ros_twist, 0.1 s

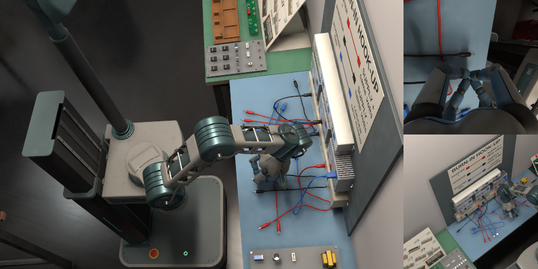R 445 -26 51, -46 -6 -89, -72 61 33, 7, tips 0 -15 153, 10 0 151, 0 10 152, -13 0 153. Base. Camera 469 -579 1377, -15 48 -87, 99 3 -16

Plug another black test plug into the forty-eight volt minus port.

twist: {linear: {x: 0.000, y: 0.000, z: 0.000}, angular: {x: 0.00, y: 0.00, z: 0.00}}
gripper: {position: 0.000}
thumb: {thumb_x: 0.000, thumb_y: 0.000, thumb_z: 0.000}
index: {index_x: 0.000, index_y: 0.000, index_z: 0.000}
middle: {middle_x: 0.000, middle_y: 0.000, middle_z: 0.000}
ring: {ring_x: 0.000, ring_y: 0.000, ring_z: 0.000}
cmd_vel: {linear: {x: 0.000, y: 0.000}, angular: {z: 0.00}}
